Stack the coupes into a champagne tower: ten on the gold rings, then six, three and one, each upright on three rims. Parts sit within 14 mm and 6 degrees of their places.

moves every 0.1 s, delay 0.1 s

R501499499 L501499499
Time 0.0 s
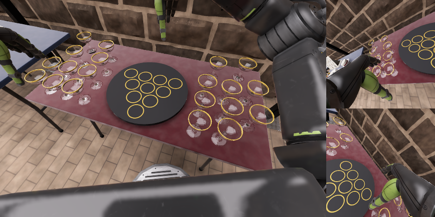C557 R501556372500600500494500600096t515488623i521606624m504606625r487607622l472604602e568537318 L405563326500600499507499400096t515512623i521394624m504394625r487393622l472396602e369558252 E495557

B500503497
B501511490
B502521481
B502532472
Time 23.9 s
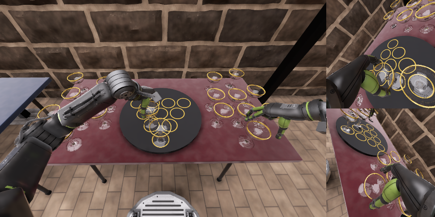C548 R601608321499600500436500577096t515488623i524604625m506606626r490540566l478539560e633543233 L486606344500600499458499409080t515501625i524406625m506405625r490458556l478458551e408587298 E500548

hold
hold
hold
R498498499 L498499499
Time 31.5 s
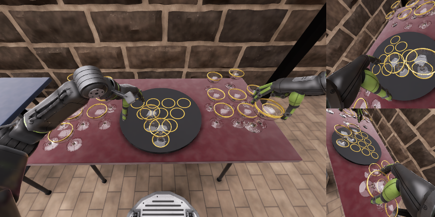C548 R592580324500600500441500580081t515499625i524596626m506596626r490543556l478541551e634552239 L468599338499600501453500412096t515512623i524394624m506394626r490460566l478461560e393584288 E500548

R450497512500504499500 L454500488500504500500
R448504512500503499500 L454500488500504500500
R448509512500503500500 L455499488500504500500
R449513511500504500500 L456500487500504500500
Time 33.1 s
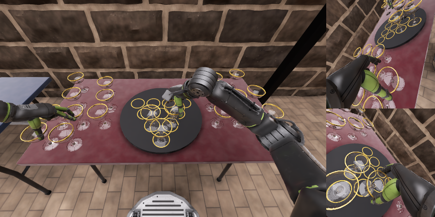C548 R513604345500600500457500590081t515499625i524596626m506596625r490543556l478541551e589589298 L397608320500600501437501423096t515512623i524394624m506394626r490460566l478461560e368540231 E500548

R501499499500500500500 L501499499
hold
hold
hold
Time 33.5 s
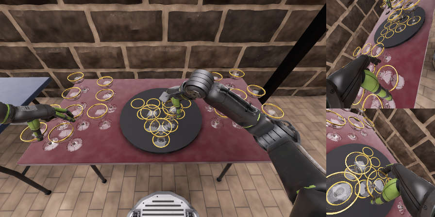C548 R512605345500600500457500590081t515499625i523596626m506596626r490543556l478541551e587589298 L396608320500600501436500423096t515512623i524394624m506394626r490460566l478461560e368540231 E500548

R502498499 L502499499
R503498499 L503499499
hold
hold
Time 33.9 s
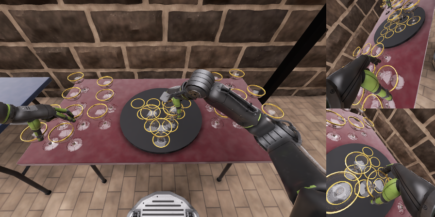C548 R513605345500600500457500590081t515499625i523596626m506596626r490543556l478541551e588589298 L397608319500600501436500423096t515512623i524394624m506394626r490460566l478461560e368540231 E500548

hold
R498503497 L501505500
R496507495 L501511499
R496509496 L500514499
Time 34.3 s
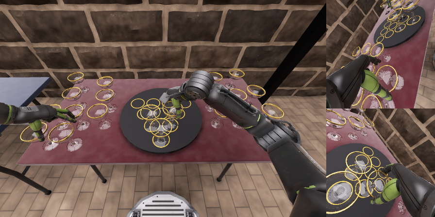C548 R512606344501600500457500590081t515499625i523596626m506596626r490543556l478541551e588590298 L397610320500600500436500423096t515512623i524394624m506394626r490460566l478461560e367540231 E500548

R498509497500501499500 L500513499500500500500
R500506498t499511501m501495500 L501509499
R500503499 L501504500
L501501500
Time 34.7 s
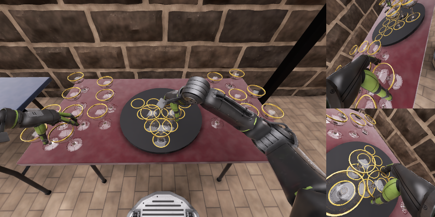C548 R511610344502600500458501591081t515499625i523596626m506596626r490543556l478541551e587592297 L397615319500600500436500423096t515512623i524394624m506394626r490460566l478461560e367542232 E500548

hold
L501499499
hold
Rt501508501i499495501m500496500 Lt500495501i500505501m500506500
Rt500503500i500498500m500499500 Lt500488501i500512501m500512500
Rt500499500i500501500m500501500 Li500513501
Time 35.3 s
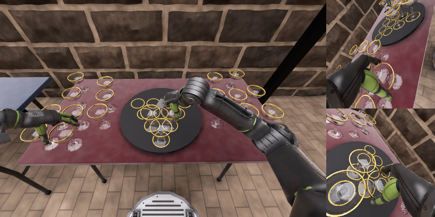C548 R511610344502600500458501591081t514499625i523596626m507596626r490543556l478541551e587592297 L397616320500600500436500423096t515511623i524396625m506395626r490460566l478461560e367543233 E500548

Rt500497500i500503500m500503500 Lt500494500i500506500m500510500
R501499499t500496500m500505500 Lt500502500i500498500m500505500
Rt500492499i500507499m500510500r500500503l500500503 Lt500495501i499501500m501500500
Rt501492498m500508500r500499504l500499503 Lt500487502i499505501m500501500r500500498l500500498
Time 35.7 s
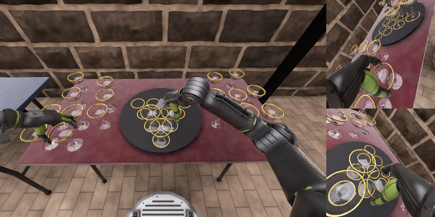C548 R511610344502600500458501591088t514495625i524599626m507598626r490543556l478541551e587592297 L397616319500600500436500423083t515504624i524405625m506407626r490460566l478461560e367543233 E500548

Rt501494499i500505499r500498507l501498506 Lt500480501i499508501m500504500r500500497l501500497
Ri500502499l500499503 Li500508501m500507500
Rr500500503 Lt501485501i500509501r500500497l501499497
Rr500500502l500500502 Li499510501m500508500r500500497
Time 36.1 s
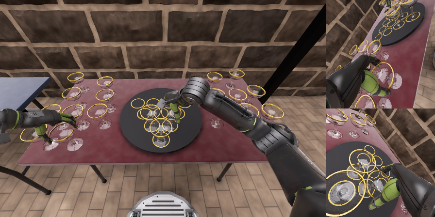C548 R511610344502600500458501591096t515488623i524604625m507606626r490541562l479540556e587592297 L397616319500600500436500423080t515500625i524404625m506405626r490460563l479461557e367543233 E500548

Ri500504499r500500502 Ll501499498
L501497499i499509501r500500497l500500498
R501495499l500500502 L501487499500501500500
R501490499r500499501 L502475500r500499497l500500498
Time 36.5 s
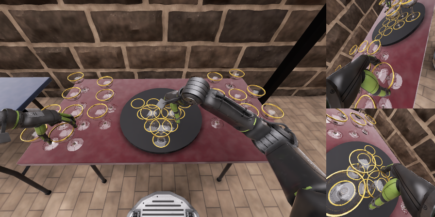C548 R511610344502600500458501591096t515488623i523604625m507606626r490541565l478540558e587592297 L397616319500600500436500423080t515500625i524405625m506406626r490460560l479460554e367542233 E500548

R501485499 L506463501500502500500
R502482500l501499501 L511454503500504500500
R505482500501499501500 L520453507500505500500r499499498l500499499
R508484500 L528458511499506500500
